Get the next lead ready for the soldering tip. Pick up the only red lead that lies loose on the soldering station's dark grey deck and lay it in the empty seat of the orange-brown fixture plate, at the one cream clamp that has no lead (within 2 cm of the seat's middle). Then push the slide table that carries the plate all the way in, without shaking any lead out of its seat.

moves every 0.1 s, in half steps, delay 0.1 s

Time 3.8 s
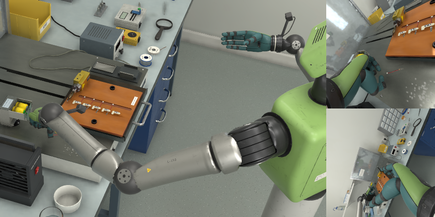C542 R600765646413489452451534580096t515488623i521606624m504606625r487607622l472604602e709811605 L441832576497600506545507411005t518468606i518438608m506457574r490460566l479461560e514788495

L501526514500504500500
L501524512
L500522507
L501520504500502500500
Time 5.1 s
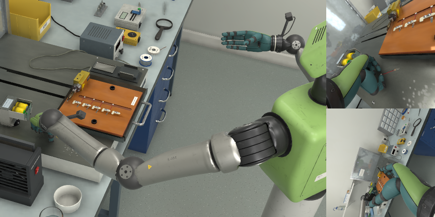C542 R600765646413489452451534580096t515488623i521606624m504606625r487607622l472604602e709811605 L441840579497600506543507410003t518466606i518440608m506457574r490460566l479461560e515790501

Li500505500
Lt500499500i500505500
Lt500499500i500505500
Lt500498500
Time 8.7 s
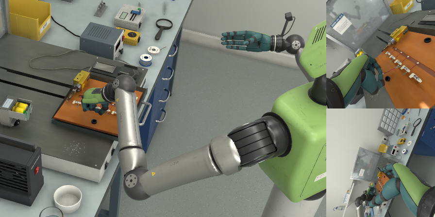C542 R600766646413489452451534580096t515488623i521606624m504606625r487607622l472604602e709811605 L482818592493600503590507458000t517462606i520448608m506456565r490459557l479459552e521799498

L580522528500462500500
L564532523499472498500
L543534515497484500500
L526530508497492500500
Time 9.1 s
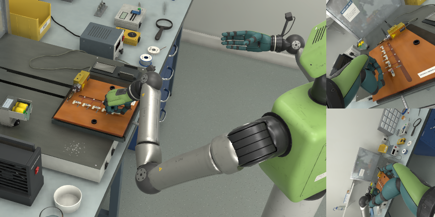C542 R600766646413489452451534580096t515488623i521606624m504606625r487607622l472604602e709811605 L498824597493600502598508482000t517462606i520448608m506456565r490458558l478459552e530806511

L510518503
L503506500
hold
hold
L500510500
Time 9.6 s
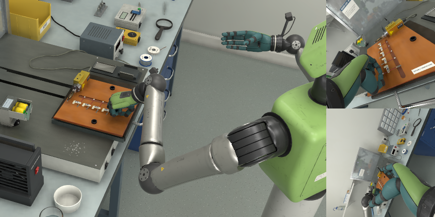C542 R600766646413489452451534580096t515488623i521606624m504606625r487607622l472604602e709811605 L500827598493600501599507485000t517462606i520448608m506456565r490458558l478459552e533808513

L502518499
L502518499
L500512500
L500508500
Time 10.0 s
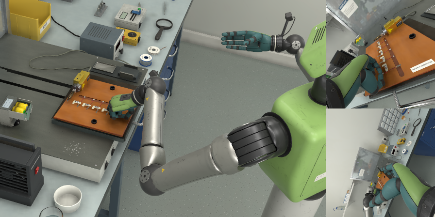C542 R600766646413489452451534580096t515488623i521606624m504606625r487607622l472604602e709811605 L500830598493600501599507484000t517462606i520448608m506456565r490458558l478459552e533809512

hold
hold
hold
Lt501498499i500502499
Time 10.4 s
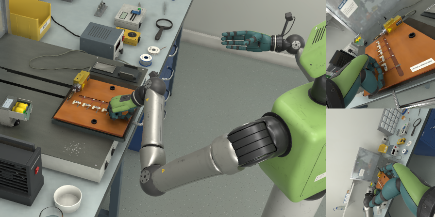C542 R600766646413489452451534580096t515488623i521606624m504606625r487607622l472604602e709811605 L500831598493600501599507484000t517462606i520448608m506456565r490458558l478459552e534809511

L500502500t501500500i500501500
L500500500t500501500i500499500
L500494500t499502500i500498500
L503476500t500504500i500494500m500500502r500500501l500500501e491490504
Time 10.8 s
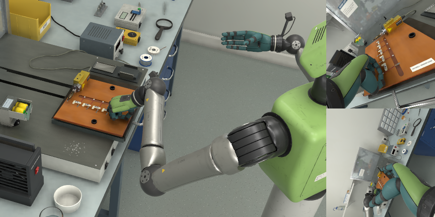C542 R600766646413489452451534580096t515488623i521606624m504606625r487607622l472604602e709811605 L501830598493600501599507484000t518463606i519448608m506456565r490458558l478459552e533809512

L511458502500502500500t500509500i499489500m500501505r500500503l501502503e489486508
L535452511504510505500t499513500i498485500m500501507r500500504e494492509
L562462521505520511500t498515502i497483500m500500506r500500504l501502503
L583480533506528518500t497514505i497483502m500500504r500500502l500500502
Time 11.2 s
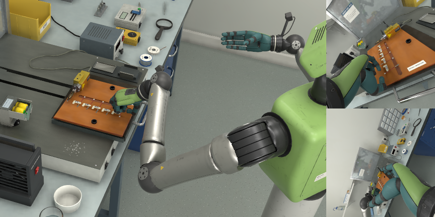C542 R600766646413489452451534580096t515488623i521606624m504606625r487607622l472604602e709811605 L506822600490599503597510479014t517474606i518434608m506457571r490458561l479461555e532808513

L594496538506532523500t499511504r500500502l500500502
L600510532512536526500t500506501m500500501r500500502l500500502
L596522517516536533500t500502499m500500501e514522465
L585538498524532540500l500500501e508520440
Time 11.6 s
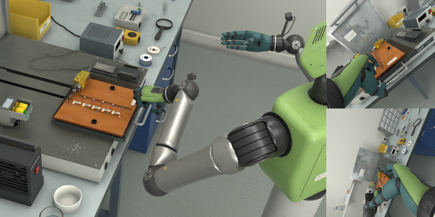C542 R600766646413489452451534580096t515488623i521606624m504606625r487607622l472604602e709811605 L526822607474595514585530457033t516487610i516420610m506457574r490458564l479462558e536811513

L573552484529530543500r500501501l500499501
L545564484528524539500
L521570492523516532500r500501501
L502564499518508521500r500501501
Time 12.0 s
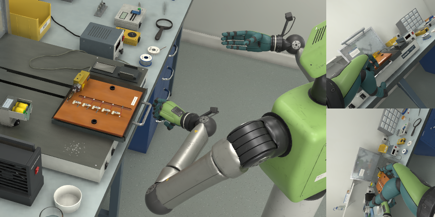C542 R600766646413489452451534580096t515488623i521606624m504606625r487607622l472604602e709811605 L538835606450577540560564452033t515486609i516420610m506457574r490459565l478461559e539816497

L491548501512502513500
L491528501
L498510501501500502500
hold
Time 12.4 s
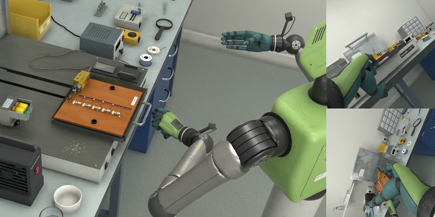C542 R600766646413489452451534580096t515488623i521606624m504606625r487607622l472604602e709811605 L537841606446571545555570455033t515486609i516420610m506457574r490460566l478461559e541817495

hold
L485500503e490492503
L474500504501500502500e485490503
L472502506e487490502
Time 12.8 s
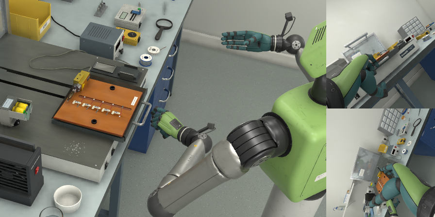C542 R600766646413489452451534580096t515488623i521606624m504606625r487607622l472604602e709811605 L534841607446571545555571455033t515486609i516420610m506457574r490460566l478461559e539816496

L473500507
L469500508
L463502507
L453504510i499495503
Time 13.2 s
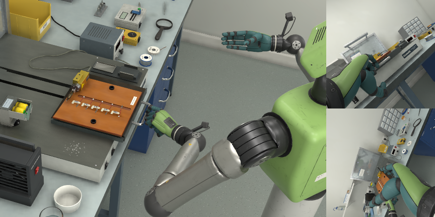C542 R600765646413489452451534580096t515488623i521606624m504606625r487607622l472604602e709811605 L530841608445570546554571455031t515486609i516423608m506457574r490460566l478461559e538815496

L451502511i498495503
L451502511
L451502511
L455502510i499496501
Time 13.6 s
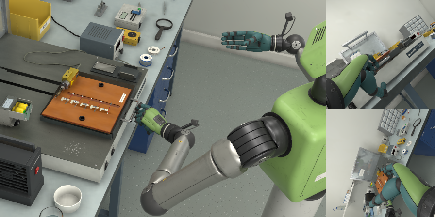C542 R600766646413489452451534580096t515488623i521606624m504606625r487607622l472604602e709811605 L520841611445570546554571455033t515486609i515420611m506457574r490460566l478461559e535813496

L460500509
L466500507
L472500506
L482502503
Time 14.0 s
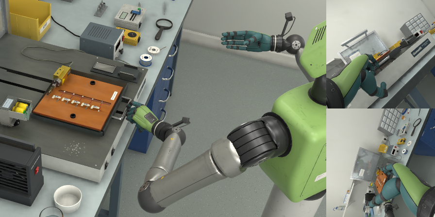C542 R600765646413489452451534580096t515488623i521606624m504606625r487607622l472604602e709811605 L513841612445570546554571455033t515486609i515419611m506457574r490460566l478461559e533811497

Li499498500
hold
L497500500
Li500499500
L494500502
L490500503i499500500
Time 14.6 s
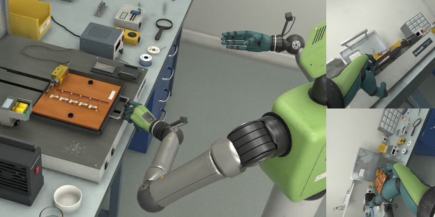C542 R600766646413489452451534580096t515488623i521606624m504606625r487607622l472604602e709811605 L511841613445570545554571455034t515486609i515419611m506457574r490460566l478461559e532811497

L487502502i499499500
L485502503e492492506
L485502503
L487502502i499499501
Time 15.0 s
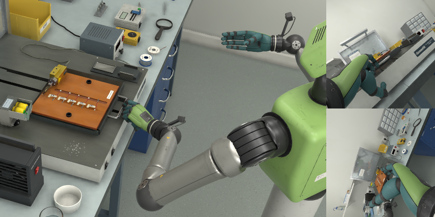C542 R600766646413489452451534580096t515488623i521606624m504606625r487607622l472604602e709811605 L509841613445570546554571455033t515486609i515420610m506457574r490460566l478461559e531810498

L487502502
L487502502
L500502500500500500500
hold
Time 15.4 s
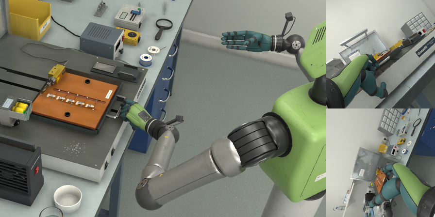C542 R600765646413489452451534580096t515488623i521606624m504606625r487607622l472604602e709811605 L507841614445570546554572456032t515486609i516422609m506457574r490460566l478461559e530809498

Li499497501
Li499497501
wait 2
L516498495499498498500t500502503i499495504
L535492490t500506509i499487512
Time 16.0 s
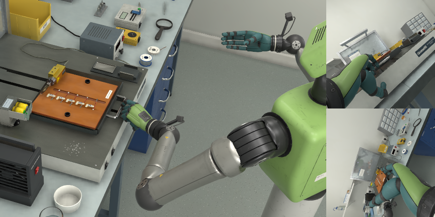C542 R600766646413489452451534580096t515488623i521606624m504606625r487607622l472604602e709811605 L508841613445570546554572456033t515487610i515419611m506457574r490460566l478461559e531809498

L552480487t500510513i500488513
L559468487t499512511i501491509
L558452488t501509505i501497503
L552438487t502504502e498498501
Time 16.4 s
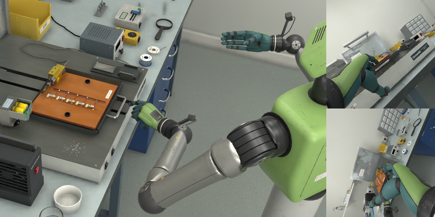C542 R600766646413489452451534580096t515488623i521606624m504606625r487607622l472604602e709811605 L519835610445570545555571456054t515499624i515404625m506457574r490460566l478461559e533811496

L546436489t501502500e496496505
L539444492t499501500e499500508
L531452492
L524462492
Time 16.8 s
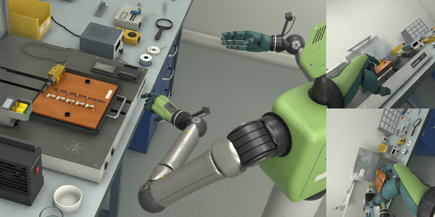C542 R600766646413489452451534580096t515488623i521606624m504606625r487607622l472604602e709811605 L530821608445570545555571456057t515502624i515404625m506457574r490460566l478461559e533811498

L515480497
hold
hold
hold
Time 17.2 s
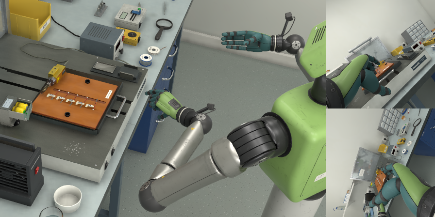C542 R600766646413489452451534580096t515488623i521606624m504606625r487607622l472604602e709811605 L532819607445570545555571456057t515502624i515404625m506457574r490460566l478461559e533812498

hold
hold
hold
hold
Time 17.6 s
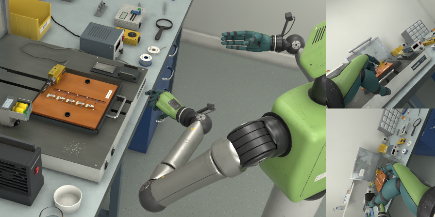C542 R600766646413489452451534580096t515488623i521606624m504606625r487607622l472604602e709811605 L532819607445570545555571456057t515502624i515404625m506457574r490460566l478461559e533812498

hold
hold
hold
hold
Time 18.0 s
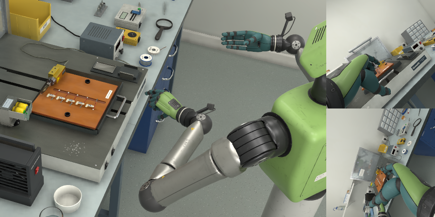C542 R600766646413489452451534580096t515488623i521606624m504606625r487607622l472604602e709811605 L532819607445570545555571456057t515502624i515404625m506457574r490460566l478461559e533812498

done
